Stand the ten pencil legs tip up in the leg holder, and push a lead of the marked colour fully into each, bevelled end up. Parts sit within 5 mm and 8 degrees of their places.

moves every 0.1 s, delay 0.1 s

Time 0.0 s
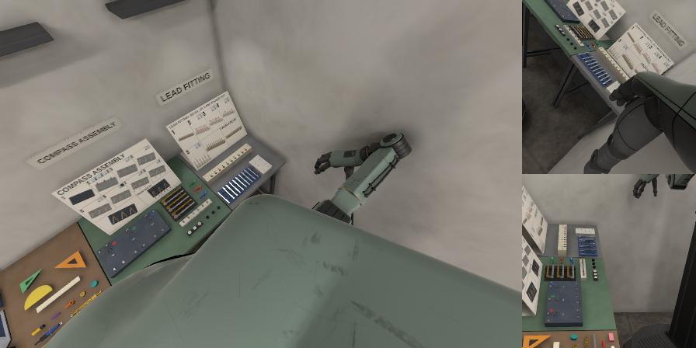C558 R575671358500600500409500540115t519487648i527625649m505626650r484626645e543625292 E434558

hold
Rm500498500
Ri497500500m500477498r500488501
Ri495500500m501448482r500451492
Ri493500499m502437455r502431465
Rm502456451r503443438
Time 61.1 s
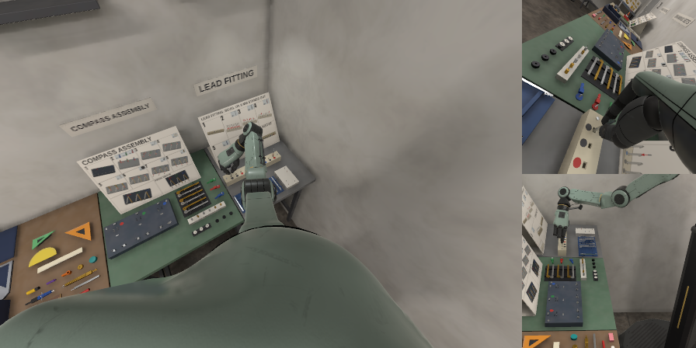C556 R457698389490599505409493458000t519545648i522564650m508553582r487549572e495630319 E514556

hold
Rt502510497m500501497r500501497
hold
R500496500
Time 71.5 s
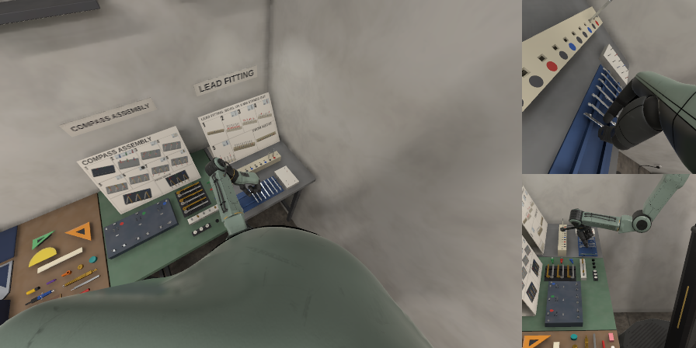C556 R486710365516595472591497541000t520542649i522571650m508552590r487548579e483652285 E514556

R499510500
R500508500
hold
R501504499
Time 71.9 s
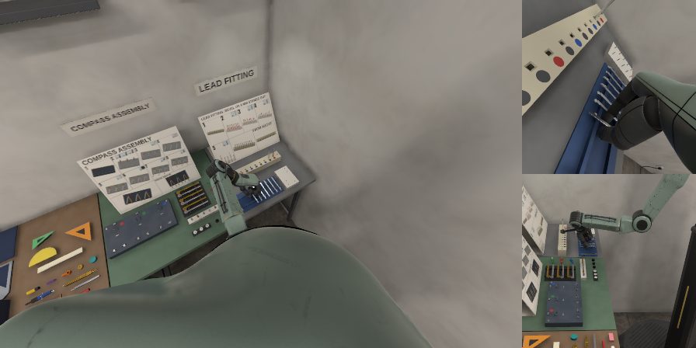C556 R485713365516595472591498542000t519542648i521571650m508552590r487548579e484653285 E514556

Rt500503500i500498500
Rt500504500i500496500
Rt500505500
R500504499t501505500i501495500
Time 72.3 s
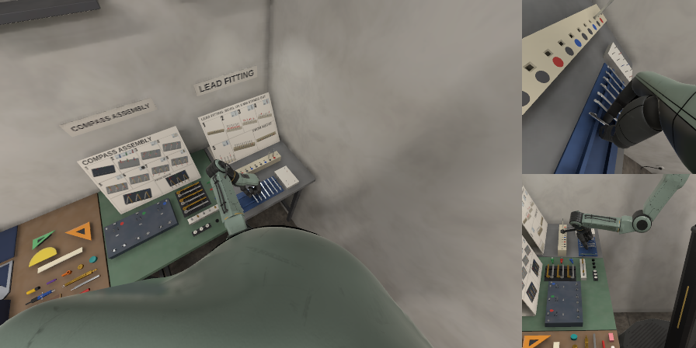C556 R486713365516595472591497542000t519545649i521569650m508552590r487548579e484653285 E514556

Rt501504500i501495500
Rt501502499i501497499m500500499
Rt501506497i501493497m500500497r500500498
Rt501509496i502490495m500499496r500500496
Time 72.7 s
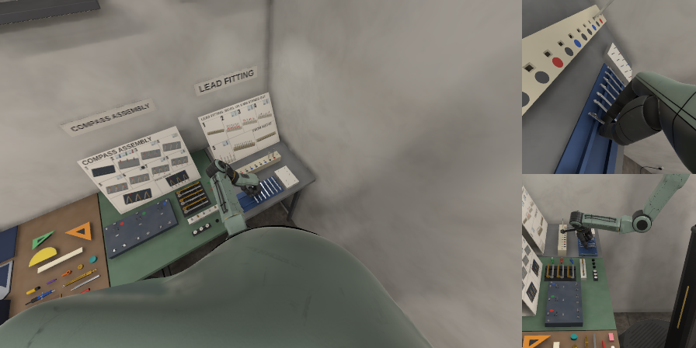C556 R486713365516595472591497542000t519547649i522568651m508552589r487548579e483653285 E514556

Rt501508497i502489496m500500496
Rm500500496r500500496
Rm500500496r500500497
Rm500500496r500500497
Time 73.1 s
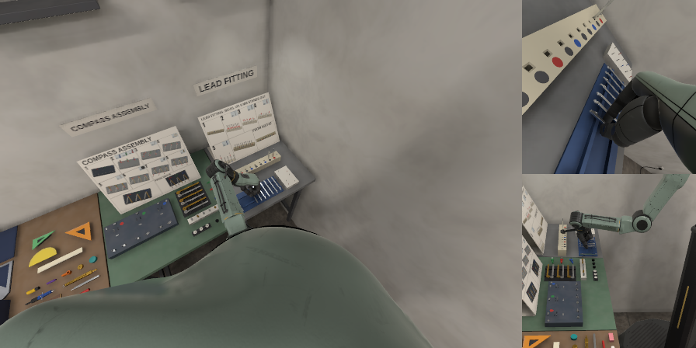C556 R486713365516595472591497542000t519548648i522568650m508552584r487548574e483653285 E514556

Rm500500496r500501497
hold
R499501499500500501500m500500496r500501497
R500495498502500502500
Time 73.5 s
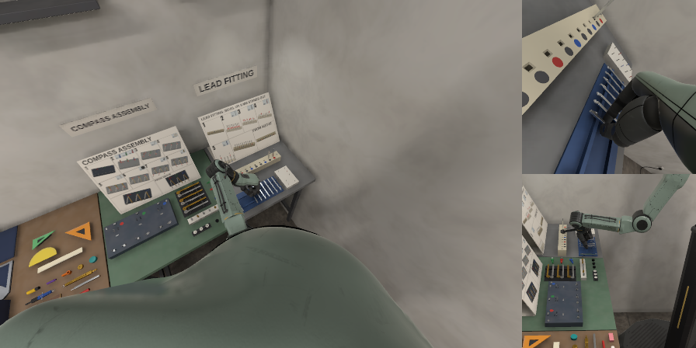C556 R486713365516595472591497542000t519548648i522568650m508552579r487549571e483653285 E514556

R503488502506500504500
R508482508511500506500t500505499i501494498m500502499r500502499
R514480515517500509500t500504499
R520481523522501512500t500503499i500496499m500501501r500501501
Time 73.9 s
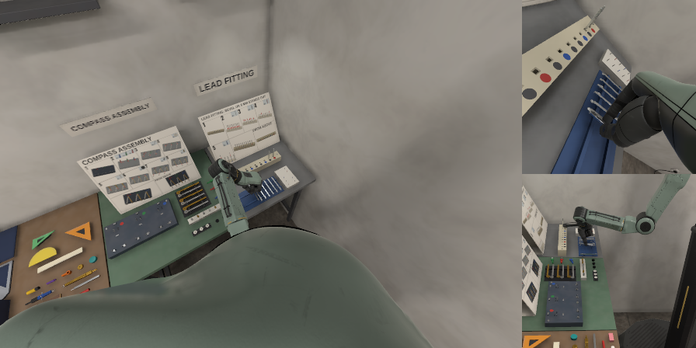C556 R488708368509598484591499542000t519547648i522567650m508554576r487551568e486655281 E514556

R524483528525501513500m500499503r500499502
R524484530526501513500t501505499i501495499
R524484531526501514500t501506499i501493498m500500501
R524485531527501514500t501507498i501492497m500501498r500501499
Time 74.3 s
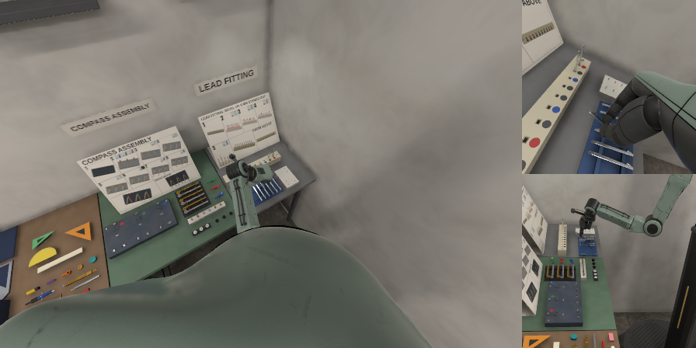C556 R497700382489597521591502541000t519547648i522567650m508553579r487550570e494659271 E514556

R524486531527501513500t501508497i501492497r500501498
R523487531527501513500t501509497i501491497
R519489531527501514500m500500499
R510494531526501514500
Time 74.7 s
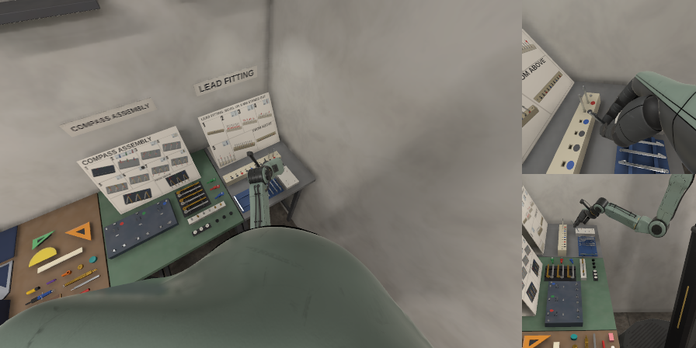C556 R506693397471578556591505541000t519547648i522567650m508554577r487551568e499660265 E514556

R500498531524501513500m500500499
R491502530522501512500
R487506526519501511500
R489508517512501507500
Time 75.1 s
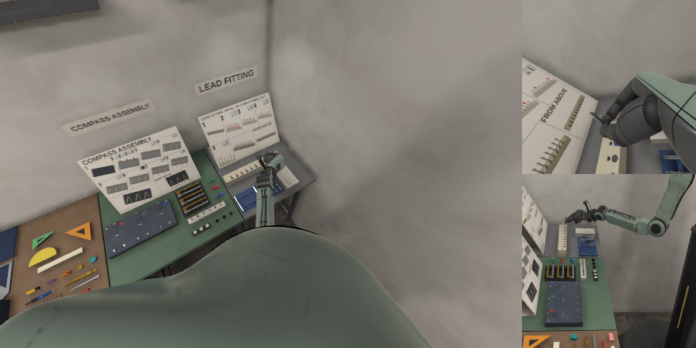C556 R505691411459548578590508543000t519547648i522566650m508554576r487551568e500660266 E514556

R493507508506500503500
R496504503t502507498i501493497r500501499
R499501501t502504499i501496498
Rt501503499i500497499m500499502r500499501
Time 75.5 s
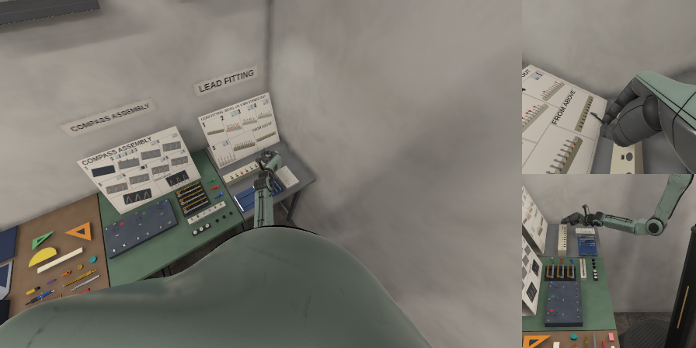C556 R502693415457539582590509543000t519547648i522567650m508554576r487552567e500659269 E514556

Rm500499503r500498503
R499501500m500499503
R498502499m500500502r500500502
R498503498
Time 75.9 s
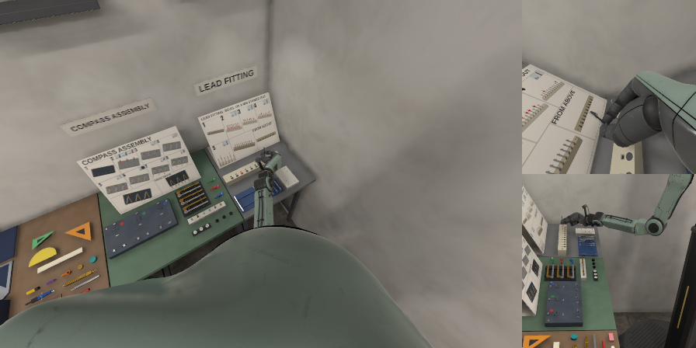C556 R502693415457539581590509543000t519547648i522567650m508553579r487550570e500659269 E514556

R499504499
R500505500
R500506500
R500505500
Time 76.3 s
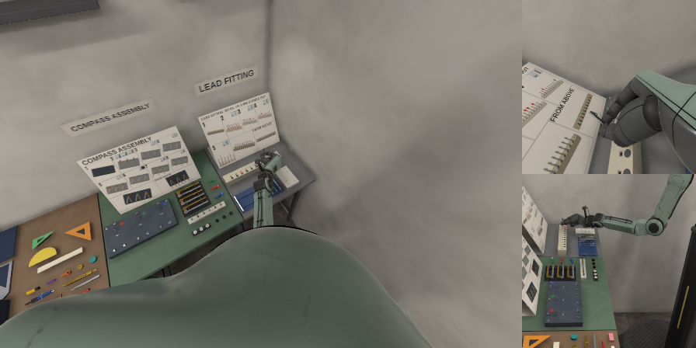C556 R502695415457539581590509543000t519547648i522567650m508553580r487551571e500659269 E514556

hold
R501500500
hold
hold
R500500499
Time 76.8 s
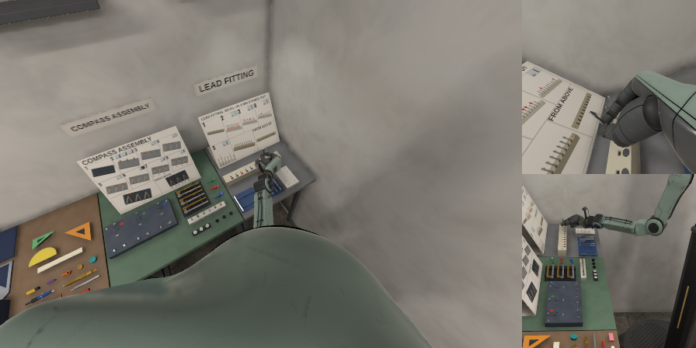C556 R502696415457539581590509543000t519547648i522567650m508553580r487551571e500659269 E514556

R500501498
R501504499
R501507500
R501511500
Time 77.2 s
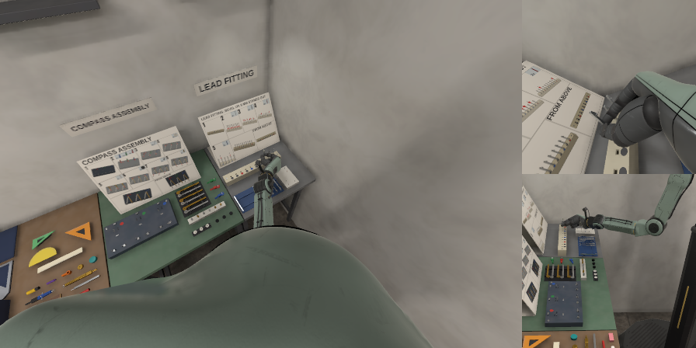C556 R502697414457539581590509543000t519547648i522567650m508553580r487551571e500659269 E514556

R501514499
R501512500
R500509500t500502500m500500501r500500501
R499505500t500501500i500499500
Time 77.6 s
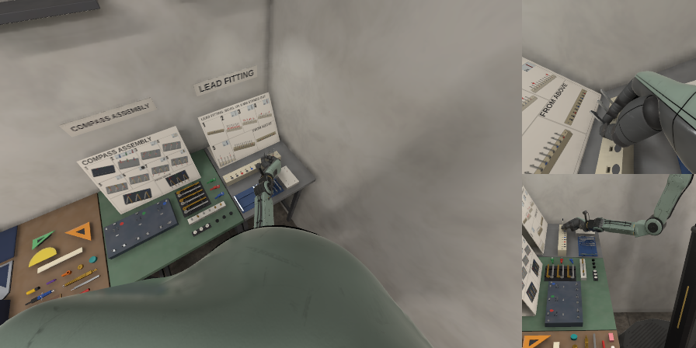C556 R502702414457539582590509543000t519547648i522567650m508553580r487551571e500659270 E514556

Rt500500499i500501500m500500499r500500499
Rt500500499m500500499r500500499
Rt500499500i500501500
Rt500498500i500501500
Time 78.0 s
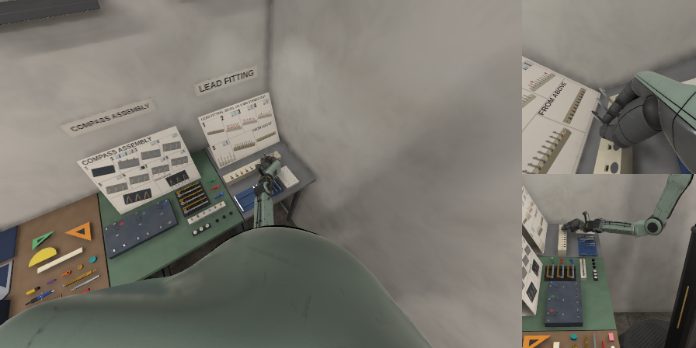C556 R502703414457539582590509543000t519546648i522568650m509553579r487551571e500659270 E514556

Ri499502500
Ri500501500m500500501r500500501
Rt501498501i500501500m500499504r500499504
Rm500499506r500499506
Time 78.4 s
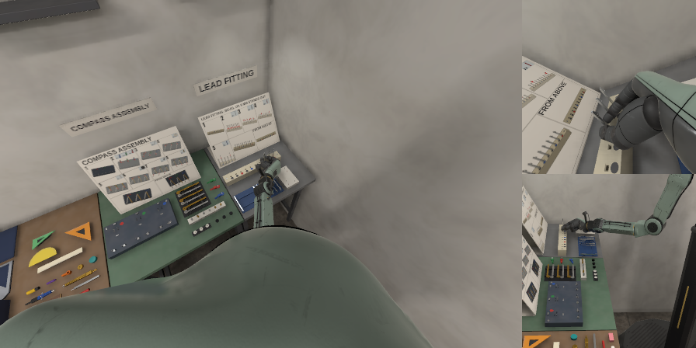C556 R502703414457539581590509543000t519544648i522570650m509553580r487550571e500659270 E514556

Rm499500506r500499506
R501500499t500499500m499500505r500499505
R504498494
R507497488499500500500m500500502
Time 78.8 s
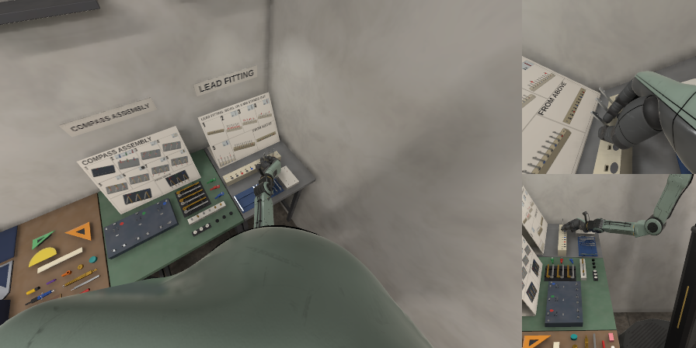C556 R503703414457539581590509543000t520542649i522570650m508552588r487549579e500659270 E514556

R508495478497500499500
R506495470494500497500m500500501
R497498462488499493500
R488500457482498490500
